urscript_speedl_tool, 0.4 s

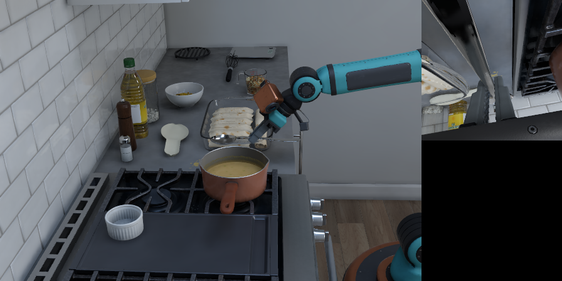R 93 713 1471, -66 75 6, -9 0 -100, 9. Camera 811, -2 44 90, 100 5 0

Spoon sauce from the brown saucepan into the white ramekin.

speedl(in_tool([-0.097, 0.110, -0.140, -0.13, 0.36, -0.19]), a=5)
rq_move(254)
